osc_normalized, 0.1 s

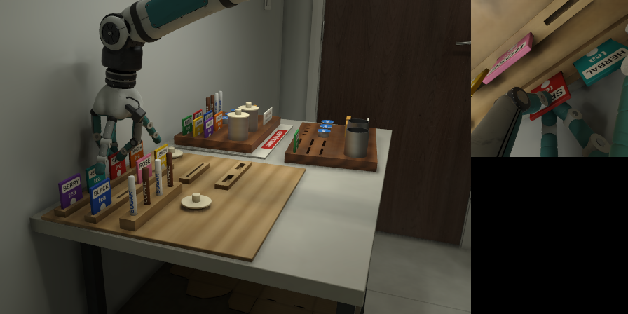R 841 -45 870, 15 1 -99, 99 2 15, 3, tips 0 -9 146, 108 -35 133, 6 8 147, -6 8 148, -108 -36 133. Base. Camera 292 701 1174, 33 -88 -33, -93 -36 1

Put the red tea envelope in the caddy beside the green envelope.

[0.000, 0.000, 0.000, 0.000, 0.000, 0.000, 1.00, 0.000, -0.008, 0.002, -0.015, 0.004, 0.013, 0.000, 0.000, 0.000, 0.000, 0.000, 0.000, 0.013, 0.003, 0.011, 0.000, 0.000, 0.000]
